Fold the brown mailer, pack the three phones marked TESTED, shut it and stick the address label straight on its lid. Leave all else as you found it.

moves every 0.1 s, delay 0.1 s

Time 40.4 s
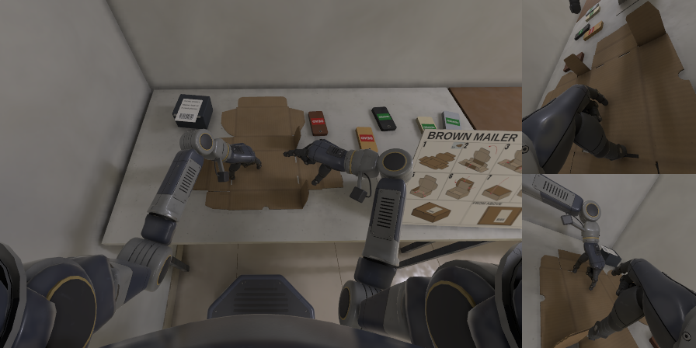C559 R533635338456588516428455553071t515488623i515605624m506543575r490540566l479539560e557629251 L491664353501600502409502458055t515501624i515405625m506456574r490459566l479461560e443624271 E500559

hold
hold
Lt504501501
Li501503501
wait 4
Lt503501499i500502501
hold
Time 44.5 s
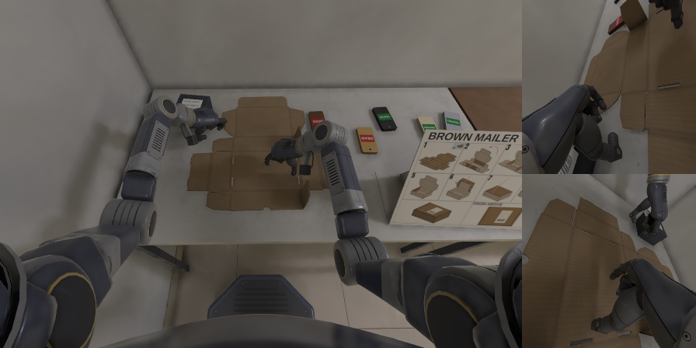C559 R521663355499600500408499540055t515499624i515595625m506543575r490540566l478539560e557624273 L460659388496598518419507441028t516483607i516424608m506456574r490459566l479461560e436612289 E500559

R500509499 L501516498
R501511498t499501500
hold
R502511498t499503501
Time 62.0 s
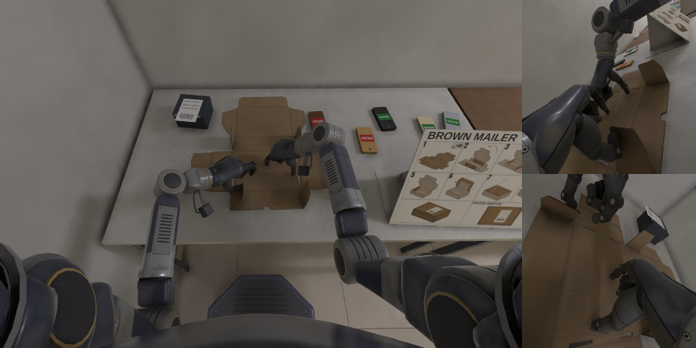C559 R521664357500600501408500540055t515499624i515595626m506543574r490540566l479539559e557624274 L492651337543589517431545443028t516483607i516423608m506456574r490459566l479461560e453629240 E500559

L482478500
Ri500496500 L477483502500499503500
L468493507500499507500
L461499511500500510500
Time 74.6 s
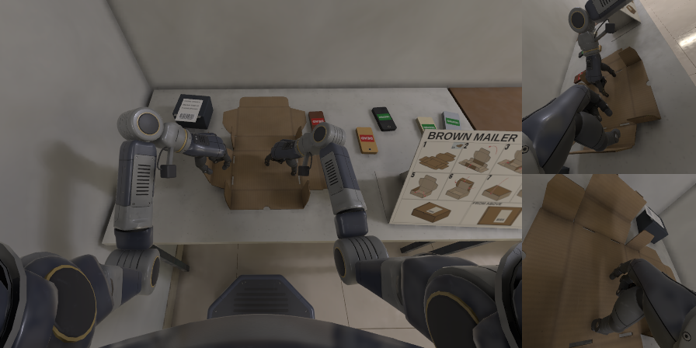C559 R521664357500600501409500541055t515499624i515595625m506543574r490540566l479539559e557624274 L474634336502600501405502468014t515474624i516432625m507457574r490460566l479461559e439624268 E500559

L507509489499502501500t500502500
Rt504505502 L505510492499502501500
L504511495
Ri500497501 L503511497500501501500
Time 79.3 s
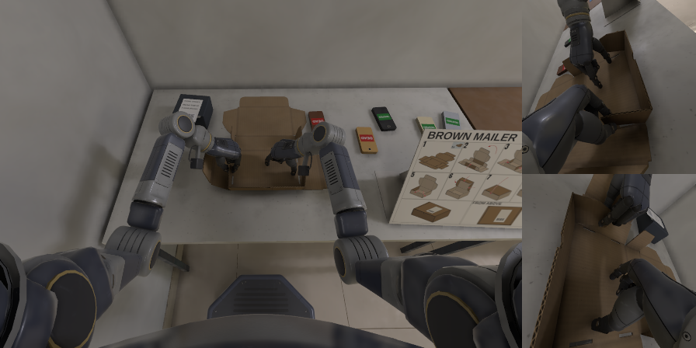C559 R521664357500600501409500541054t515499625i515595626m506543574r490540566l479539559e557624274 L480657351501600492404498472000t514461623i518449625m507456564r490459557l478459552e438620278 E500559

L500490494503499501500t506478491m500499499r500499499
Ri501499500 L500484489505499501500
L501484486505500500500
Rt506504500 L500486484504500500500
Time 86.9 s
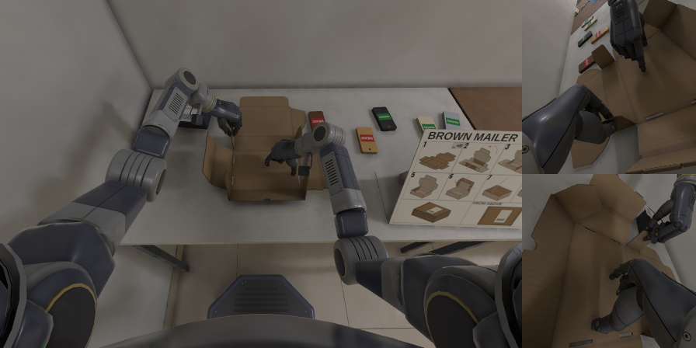C559 R521664356500600501409499540054t515499624i515594626m506543574r490540566l479539559e557624274 L479651384500600501402500482000t514460624i517448625m507457570r490460562l479461556e443596307 E500559

L502500477499502500500m500500497r500500497l500500498e490517484
Rt505503501 L502503476501503500500
L502505477504503500500m500500497r500499497l500499498
Ri498499500 L502508476506503500500
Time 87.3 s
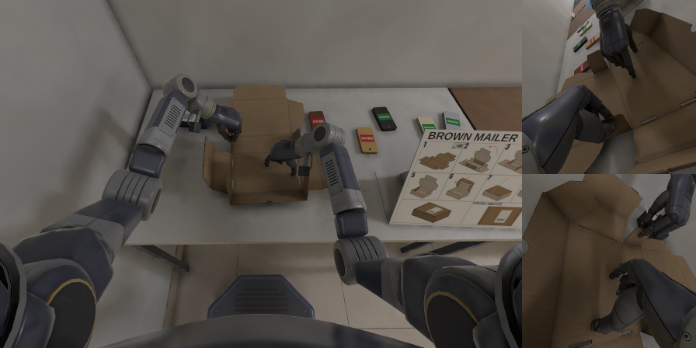C559 R521664356500600501408499540056t516498624i516595626m506543574r490540566l479539559e557624273 L480650376500600503401501485000t514460624i517448626m507457567r491460559l479460554e439605300 E500559

Rt503505501 L501513475507503501500
L501517476508503501500t506480492m500499498r499499499l500499498
L501521479508503501500
L500525482508503501500
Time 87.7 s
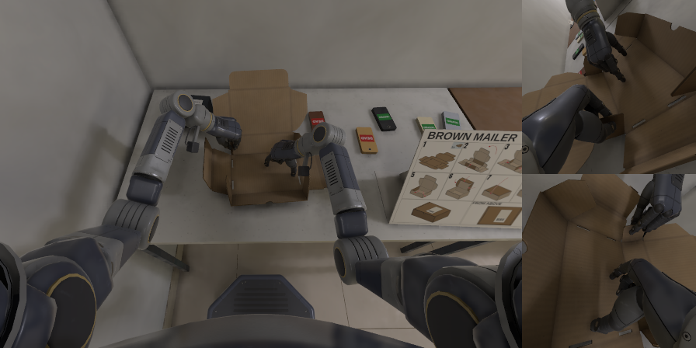C559 R521664356500600501408500540056t516498625i515595626m506543574r490540566l479539559e557624274 L480651368500599517401502489000t514459623i517447626m507456564r490459557l479459552e437615288 E500559

Rt503505500i499498500 L500526485508502501500m500499499r500498499
Ri499497500 L499521492505501501500t502480491
hold
hold
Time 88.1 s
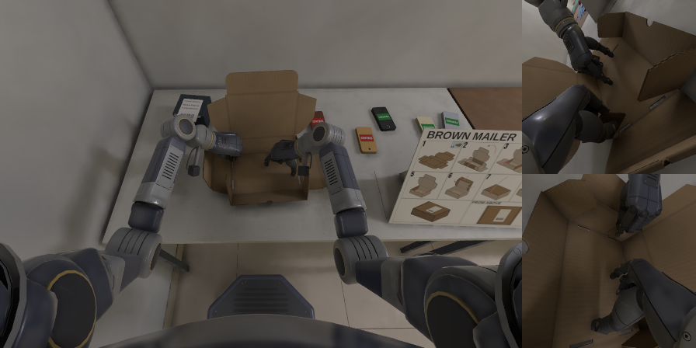C559 R521664357500600501408500540056t515499624i515596625m506543574r490540566l479539559e557624275 L481657363501596528400503492000t517459624i517448626m507455562r490457556l478458551e438621277 E500559

L498509503
Ri500496500
Ri500495500
hold
Ri500495501 L498512500
Rt503505501 L499515497
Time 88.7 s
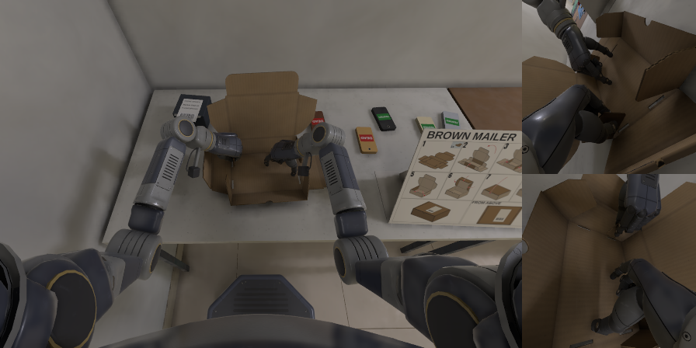C559 R521664357500600501408500540056t515499624i514595624m506543574r490540566l479539559e557624275 L481657362501596529400503492000t517459624i517448626m507454562r490457556l478458551e438621277 E500559

Rt503505502 L499514498
hold
Rt503506502
hold
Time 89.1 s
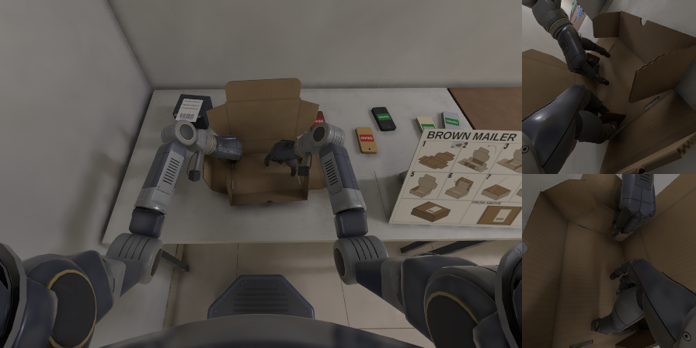C559 R521664357500600501409500540055t515499625i514594625m506543574r490540566l479539559e557624275 L481659361500596529400503492000t516460624i517448626m507454560r490457556l478458551e439622275 E500559

R502513497t502505501i501493501
R502508497t500510500i500486501
R502500497i501487500
R501487498i501488500
R500473499t500509500i501490500
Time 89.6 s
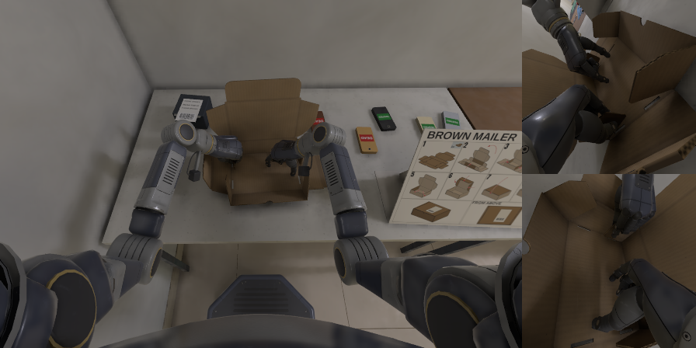C559 R521663356500600500408500540045t515504625i514586626m506543574r490540566l479539559e557624274 L481659361500596529400503492000t516460624i517448626m507454560r490457556l478458551e439622274 E500559

R500459500501498501500t500508499i500488500
R500453499500494500500t500508499 L498507498498500500500
R504453497500491500500t500509500i500495500
R510456493500490500500t500504500i500494499
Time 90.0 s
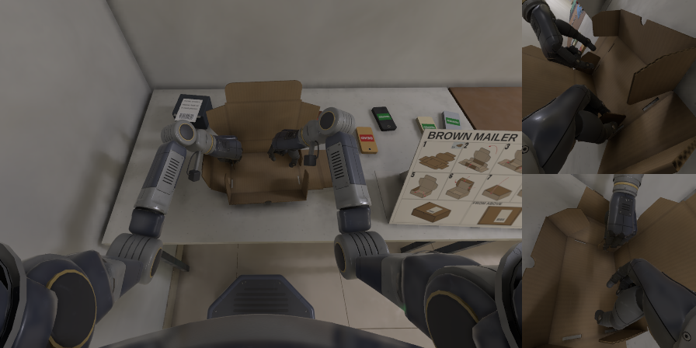C559 R521648355499600501407499537028t515515624i515572625m506543574r490540566l479539559e557622277 L480659361500596529400502492000t516460624i517448626m507454560r490457556l478458551e439622274 E500559

R521470484499489499500t502522495i503476493m500500498r500500498l500501499 L500506499
R532486475499489499500t500504500i500499500m500501500r500500501l500500501
R536498473499490500500t500506499i500498500r500500501l500501500
R534505474499490500500t499494502i498513503m500500501l500500501
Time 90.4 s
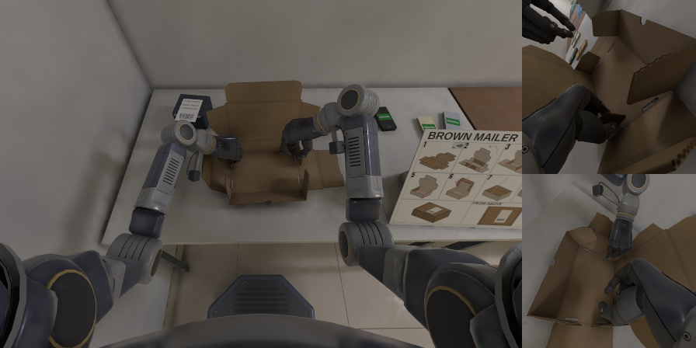C559 R530634348500600501402500521005t516530622i517557622m506543573r490540565l479539559e560621280 L480659361500596529400502492000t515460624i517448626m507454560r490457556l478458551e439622274 E500559

R524514481499492500500
R513519490500495500500
R505514496
R501506498t500499500
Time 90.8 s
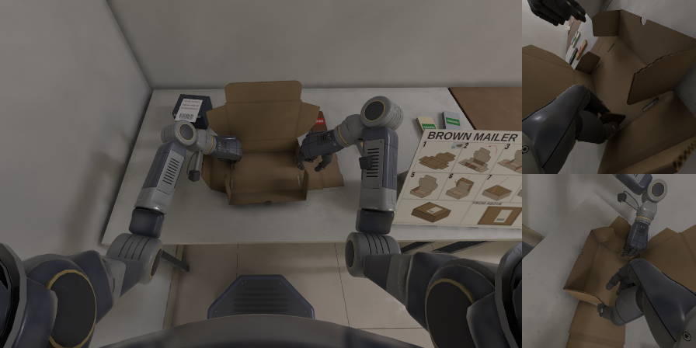C559 R541639340499600501400499510016t515525624i515569625m506543574r490540566l478539560e563623275 L480659361500596529400502492000t515460624i517448626m507454560r490457556l478458551e438622274 E500559

hold
hold
R497510501t500503500i500497500
R494519502500501499500t500505500i500496500
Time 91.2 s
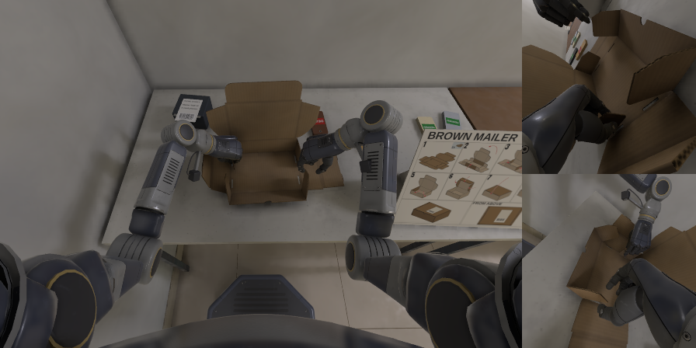C559 R541640340499600500400499510017t515524624i515569625m506543574r490540566l478539560e563623274 L480659361500596529400502492000t515460624i517448626m507454560r490457556l478458551e439622274 E500559

R495521501i500496500
R497517500500501500500t500504500i500496500
R499510500t500504500i500496500
Ri500495500
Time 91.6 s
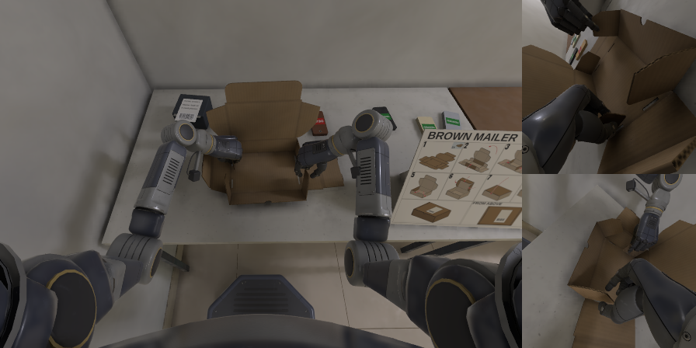C559 R540648340500600500401500511010t515529624i515565625m507543574r490540566l478539560e562624271 L480659361500596529400502492000t515460624i517448626m507454560r490457556l478458551e439622274 E500559

Rt500504500i501495500
Rt500504500i501495500
Rt500504500i501495500
Rt500504500i500495500
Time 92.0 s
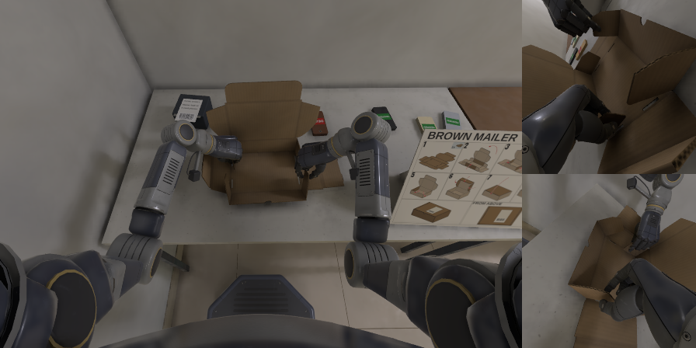C559 R539649340500600500401500511003t515533624i516559625m506543574r490540566l478539560e562625271 L480659361500596529400502492000t515460624i517448626m507454560r490457556l478458551e439622274 E500559

Rt499504500i500495500
Rt499504500i500495500
Rt500504500i501496500
R499501499t501503499i501496499
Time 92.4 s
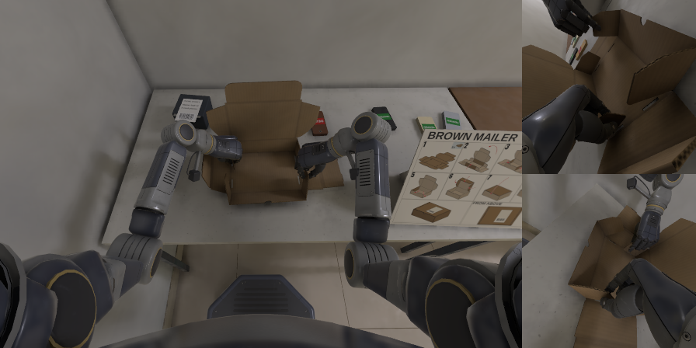C559 R540649340500600500401500511000t515538624i516554626m506543574r490540566l478539560e562625271 L480659361500596529400502492000t515460624i517448626m507454560r490457556l478458551e439622274 E500559

R499503500t501511496i502488495m500500498r500500498l501500498
R499505501500501500500t502519492i503480491m500500497r500500497
R498506507500505500500t503522490i504479489m500500497l501500497 Lt504479491
R496508512499510500500t503522491i504479490m500500497r500500497
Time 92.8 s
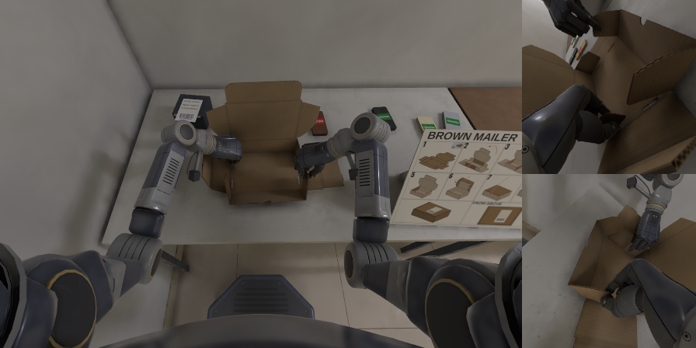C559 R539650341500600500401500512000t515539624i517552625m506543572r490540565l479539558e562625271 L480660361500596529400502492000t515460624i517448626m507454560r490457556l478458551e439622274 E500559

R496510515498512500500m500500497r500500497l501500497
R496512515497512499500m500500497r500500497
R496514515495512499500m500500497r500500497l500500498
R497515514493512499500m500500497r500500497l500500498
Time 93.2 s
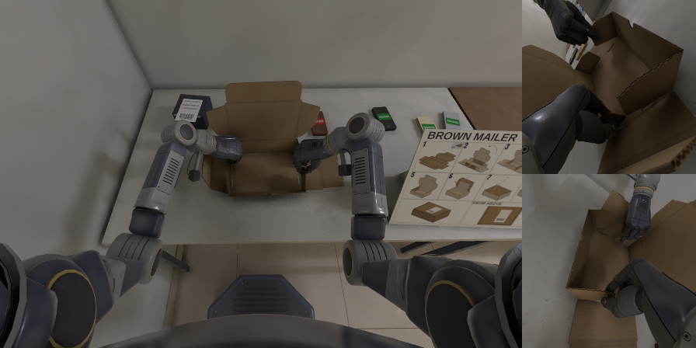C559 R538653347500600498404501527000t513539624i517551625m506543568r490540561l479539555e561624272 L480660361500596529400502492000t516460624i517448626m507454560r490457556l478458551e439622274 E500559

R499516513492513498500
R499517511492512498500t507522491i504481491m500500497r500501498l500501498
R500516507495507499500
R500513502
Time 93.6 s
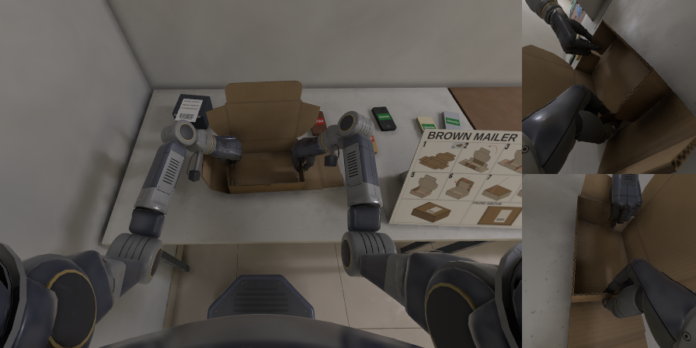C559 R537658352501599486410507544000t512539624i517549625m507543565r491540558l479539553e561622277 L480660361500596529400502492000t516460624i517448626m507454560r490457556l478458551e439622274 E500559

Rt506522491i504481490m500501499r499501499l500501500
hold
R500509499
Rm500501499r500502499l500502500
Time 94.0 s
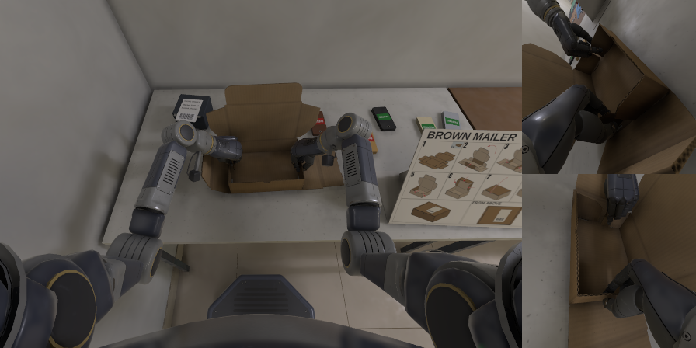C559 R537660353500599487411507546000t511539624i517549624m507544563r490541557l479540550e561623277 L480660361500596529400502492000t516460624i517448626m507454560r490457556l478458551e439622275 E500559

hold
Lt503483494i503517493
Lt501494498i501506498m500500501
Lt500501500i500499500
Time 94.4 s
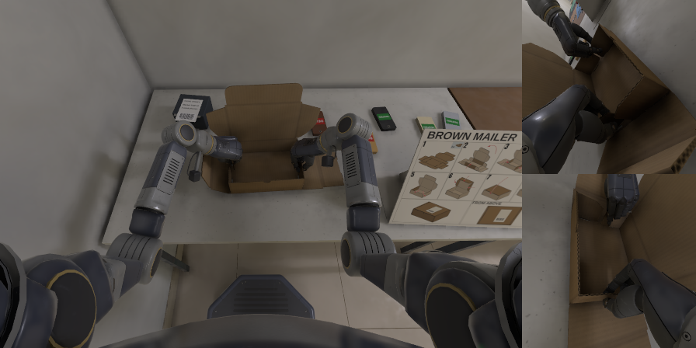C559 R537660353500599487411506546000t511539624i517549624m507545562r490543556l479542549e561623277 L480660361500596529400502492000t516461624i516448626m507454560r490457556l478458551e439622274 E500559

Lt500502500i500498500
Lt500503500i500497500
Lt501503500i500496500m500500501
Lt500511500i499488500m500501505r500502504l500501504
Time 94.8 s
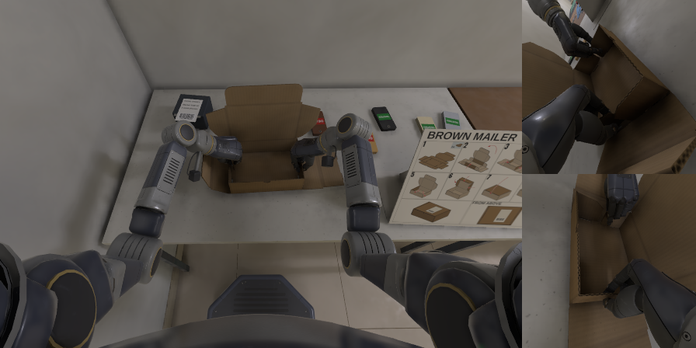C559 R537660353500599487412506546000t510539624i517549624m507545562r490543556l479542549e561623277 L480660361500596528400502492000t515464624i517446626m507454560r490457556l478458551e439622275 E500559

Lt500509500m500504510r500501503l500501503
Lt499505500m499502512r500502507l501502506
Li499497500m499501515r500501504l500501503
Lt500499500m499499509r500500504l500500503
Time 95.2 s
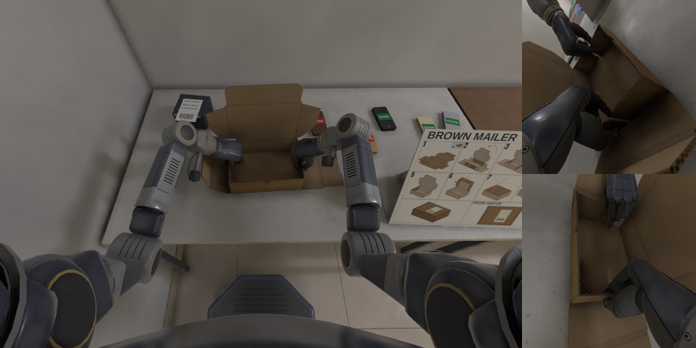C559 R537660353500599487412506546000t510539624i517549624m507545562r490543555l479542549e561623277 L480661361500596528400502492012t515473624i516434626m506457570r490459561l479460556e439622274 E500559

Lm500500502r500500502l500500502
L500498500r500500503
L500486500r500500503l501500502
L500472500m500500499r500501503
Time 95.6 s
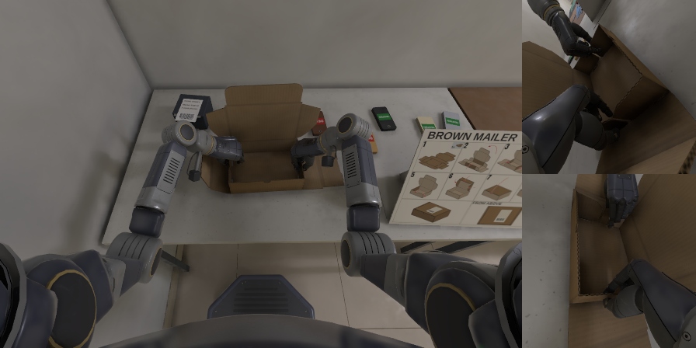C559 R537660353500599487412506546000t510539624i517549624m507545562r490543555l479542549e561623276 L480660361500596528400502492012t515472624i515434626m506457575r490459565l478461558e439622275 E500559

L500460501r500501501l500500501
L500455501500499499500
L499458500499497494500
L497464499498494488500
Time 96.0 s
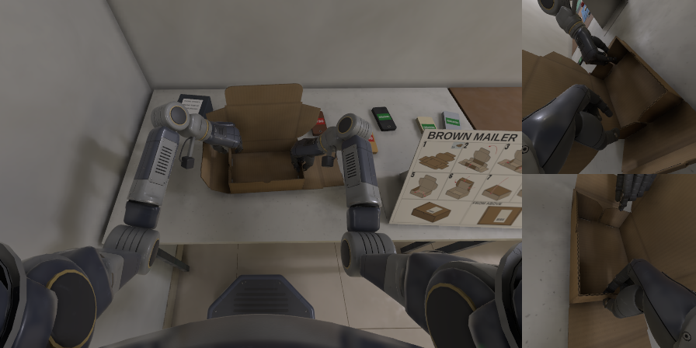C559 R537660353500599487412506546000t510539624i517549624m507545562r490543555l479542549e561623276 L480642361501596528400504491012t515472624i515434626m506457575r490460566l478461559e437620278 E500559

L489470496498492486500
L481476493498492485500
L474486490498491485500
L469495488498491485500
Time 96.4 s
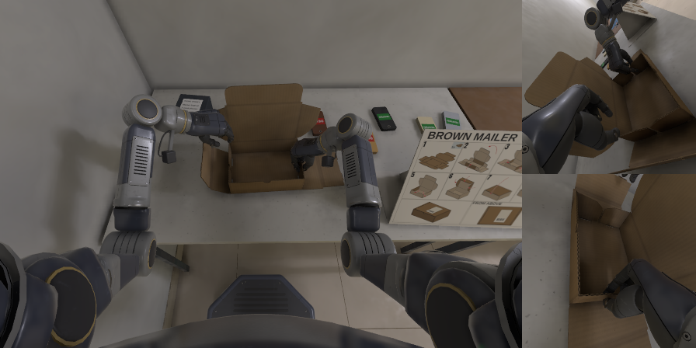C559 R537660353500599487412506546000t510539624i517549624m507545562r490543555l479542549e561623276 L475630358519594527405525479012t515472624i515434626m506457575r490460566l478461559e436621276 E500559

L467499487499492485500
L467500487499492485500
L467500487498492485500
L467500488498492485500
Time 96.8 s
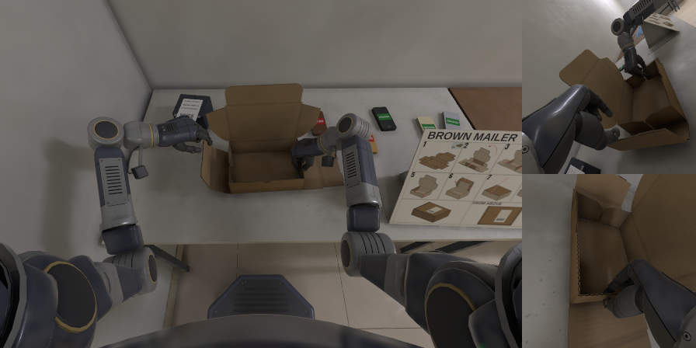C559 R537660353500599487412506546000t510539624i517549624m507545562r490543555l479542549e561623276 L461629353537588529417545467012t515472624i515434626m506457575r490460566l478461559e437625267 E500559

L470500489498493487500
L476500490498494489500
L487501494499496494500
hold
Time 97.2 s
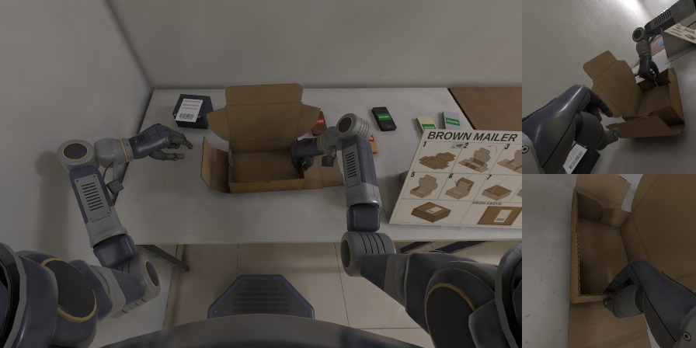C559 R537660353500599487412506546000t510539624i517549624m507545562r490543555l479542549e561623277 L449628348550581531431559457012t515472624i515434626m506457575r490460566l478461559e439626262 E500559

hold
hold
Lt500501500i500498500
Lt500510502i500488502m499499511
Lt499523502i502475502m498489532
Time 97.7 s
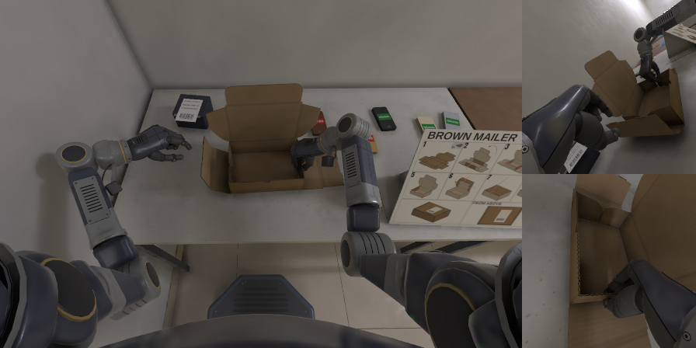C559 R537660353500599487412506546000t510539624i517549624m507545562r490543555l479542549e561623277 L449629348550581531431559457013t515473624i515433626m506457575r490460566l478461559e439626261 E500559

Lt500533499i506468499m498462546
Lt500530497i508476497m498439537
Li507484497m502454518
L500500500m503473502
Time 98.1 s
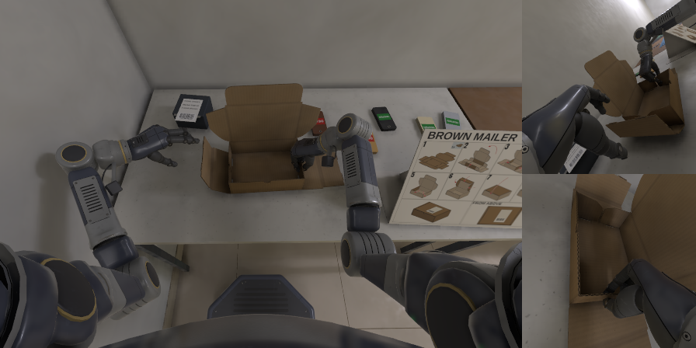C559 R537660353500599487412506546000t510539624i517549624m507545562r490543555l479542549e561623277 L449629348550581531431559457088t515508624i522399626m504410625r490460566l478461559e439626261 E500559

Lm502491499
Li500499500
hold
Lm500499500
hold
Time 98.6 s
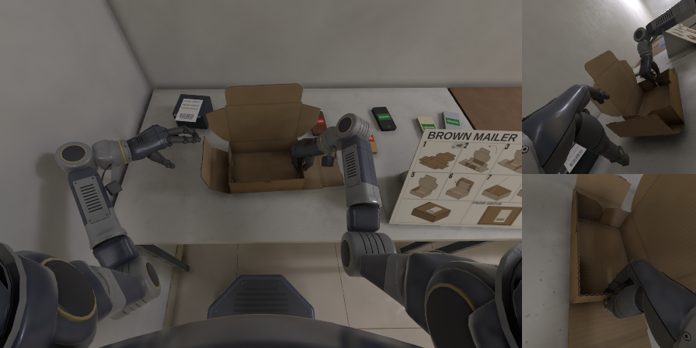C559 R537660353500599487412506546000t510539624i517549624m507545562r490543555l479542549e561623277 L449629348550581531431559457096t515512623i524394624m506394625r490460566l478461559e439626261 E500559

L500503500500500499500t500489501i500508501m500509500
L500508500i500512501m500513500
L500513500501500499500t500487500i500511500m500512500
L500515500501500498500t500488500i500506499m500512500
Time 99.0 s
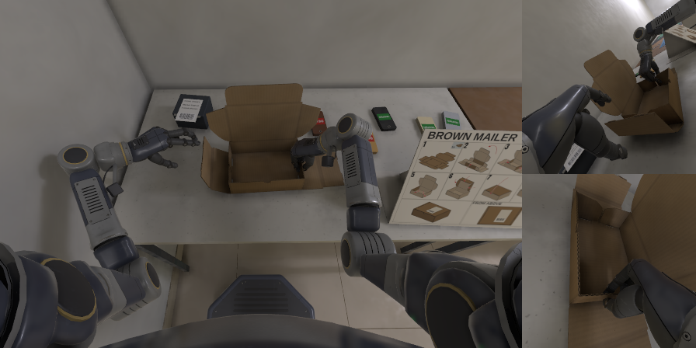C559 R537660353500599487412506546000t510539624i517549624m507545562r490543555l479542549e561623277 L449631348550580532432560458082t515502624i524405627m506404625r490460566l478461559e439626261 E500559

L500517500501500498500t500494500i500508499m500510500
L501519500501500498500t500493500i500504500m500505500
L502520500502500498500t500496500i500504500m500504500
L503520500502500498500t500499500m500501500
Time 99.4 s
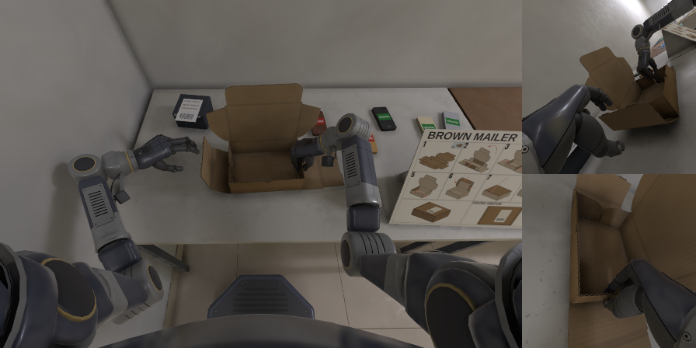C559 R537660353500599487412506546000t510539624i517549624m507545562r490543555l479542549e561623277 L449639348553578533434563459064t515492624i524412625m506414625r490460566l478461559e440627259 E500559

L505519500501500498500t500490500i500506500m500506500r500500499l501500499
L506517500501500498500t500499500i500503500m500501500r499500500l501500500
L508514500501500498500t500493500m500503500r500500499
L510512499501500498500t500504500i500501500m500498500r500500501
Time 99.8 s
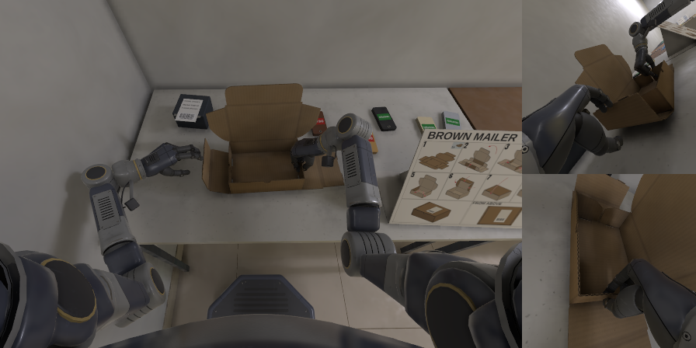C559 R537660353500599487412506546000t510539624i517549624m507545562r490543555l479542549e561623277 L451646348556575535436566460055t515487624i523415626m506418625r490460566l479461559e442627258 E500559

L514508500501502498500
L519502502502505497500
L524500503502508496500i501502500
L525499503502510496500i501503500
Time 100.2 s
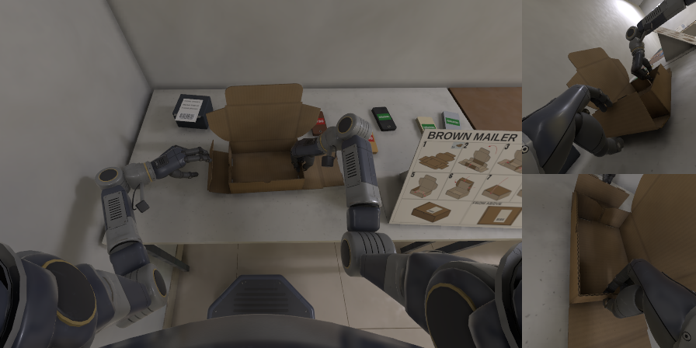C559 R537660353500599487412506546000t510539624i517549624m507545562r490543555l479542549e561623277 L458649348561572534437570465059t515490624i523415625m506416625r490460566l479461559e443627258 E500559

L525500504502512497500
L525500504501513498500
L525500505500514499500e488492521
L525501505500515499500e488490525
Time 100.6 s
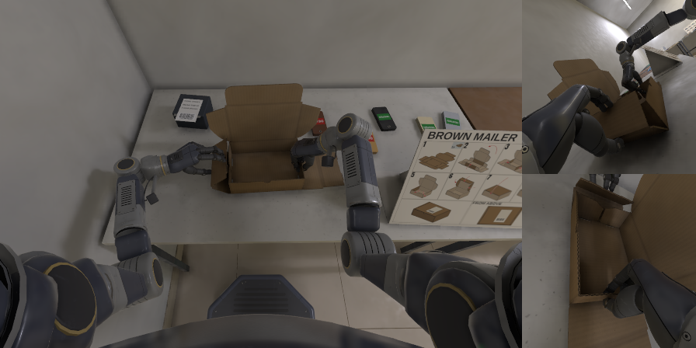C559 R537660353500599487412506546000t510539624i517549624m507545562r490543555l479542549e561623277 L469648350569568523435573478059t515490624i524416625m506416625r490460567l479461559e440626264 E500559

L524501505501515499500e493489528
L525500506501515499500e497488530
L520499505500512499500
L510500502
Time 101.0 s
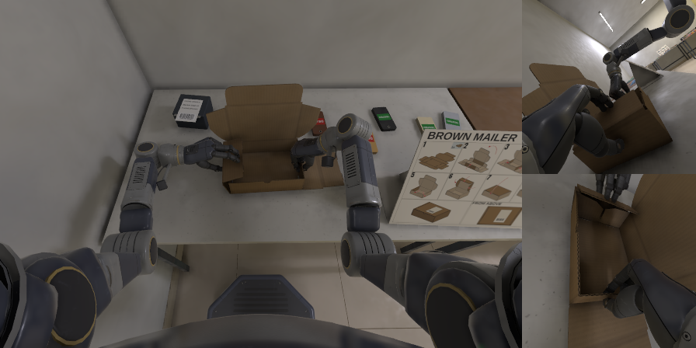C559 R537660353500599487412506546000t510539624i517549624m507545562r490543555l479542549e561623276 L480648352574567507433574494060t515491624i524417625m506416625r490460567l479461559e437621276 E500559

Lt499498500
Li500499500
Lt499498500
R500505498 L502501501500500504500t500499500i500509500m500508500
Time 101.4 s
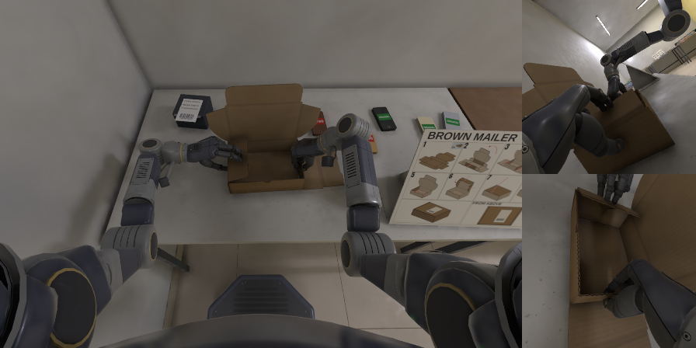C559 R537660353500599487412506546000t510539624i517549624m507545562r490543555l479542549e561623276 L481648352574567505433575495059t515491624i524417625m506416625r490460567l479461559e437620279 E500559

R500500498 L504503501500500511500i500512500m500512500
R500498498 L505505500499500516500i499512500m500505500
L504505499499500517500t500490500i499499500m500499500r500500499
L503505499499500516500i499495500r500500498l500500499
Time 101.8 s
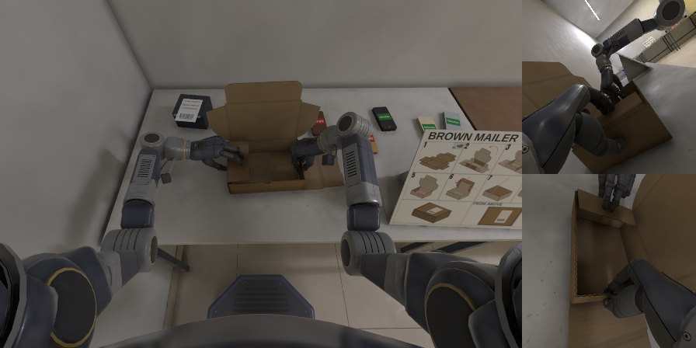C559 R537659352501599485411507546000t511539624i517549624m507545562r490543556l478542550e561622276 L482650351561579504421562495050t515490624i524426626m506424625r490460566l479461559e437620277 E500559

L502505499499500514500t500488499i500500499m500503499l500500498
L502505499499500513500t500493499i500505499r500499498
L502505499499500513500i500507499m500505499
L501504499500500512500t500496500m500505500
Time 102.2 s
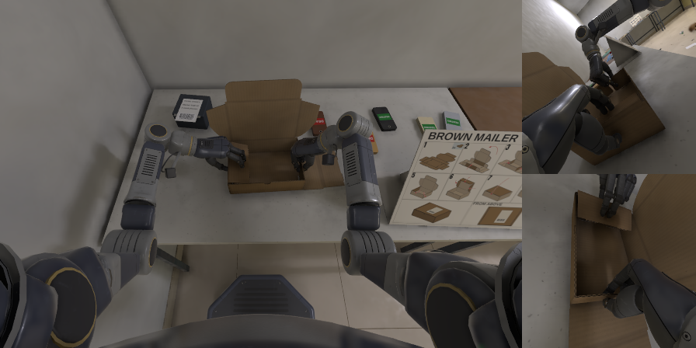C559 R537659352501599485411508546000t511539624i517549624m507545562r490543556l478542550e561622276 L482653351543590503410543494042t515481624i524424625m506423625r490460564l479461558e437621276 E500559

L501504499500500511500t501496500i500505500r500500499
L500505499499500510500t500496500
L499504499499500508500t500495500i500504500m500503500
L499503499500500507500i500504500
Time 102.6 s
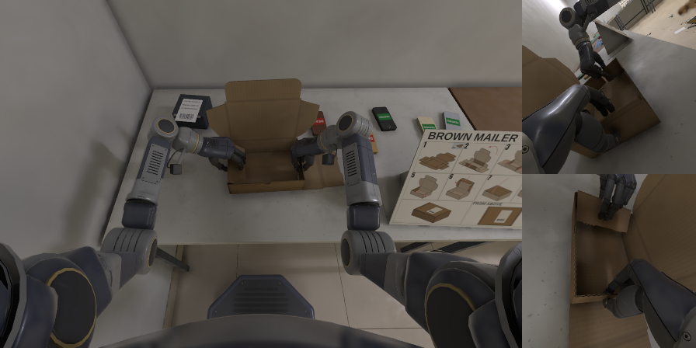C559 R537659352501599485411508546000t511539624i517549624m507545562r490543556l478542550e561622276 L481655351528596502404528493034t515478624i524429625m506428625r490459563l479461557e436620277 E500559

L499503499500500506500t500496500i500504500m500503500
L498503499500500506500t500496499i500504499m500503499
L498503499499500507500t500496499i500504499m500503499
L499503500499500506500i499505499m500503499
